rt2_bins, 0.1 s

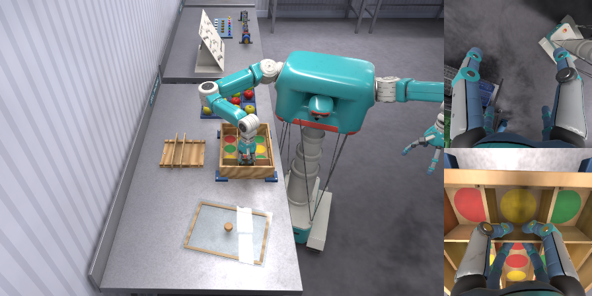R 429 -259 39, -4 -2 -100, -42 -91 4, 24, tips 0 -19 122, 18 0 123, 0 18 122, -18 0 122. L 467 387 295, 0 0 -100, 0 -100 0, 126, tips 0 73 123, 73 0 123, 0 -73 123, -73 0 123. Base. Camera 1463 3 1067, -70 -26 -67, -34 94 0

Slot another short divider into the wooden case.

0 128 128 131 128 128 128 210 128 128 128 128 128 128 128 128 128 128 128 128 128 128 128 128 128 128 0 128 128 128 128 128 128 128 128 128 128 128 128 128 128 128
